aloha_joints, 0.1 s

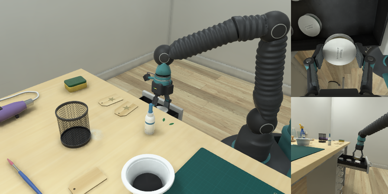R joints 4 6 108 9 66 44, 511 4 106, 1 14 -99, -78 -62 -10, 62. Torso joints 102. Camera 639 811 695, -7 -84 -54, -100 6 3
[0.063, 0.101, 1.889, 0.154, 1.153, 0.770, 0.64, 0.102]

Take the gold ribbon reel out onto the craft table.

[0.126, 0.081, 1.874, 0.300, 1.205, 0.752, 0.50, 0.102]
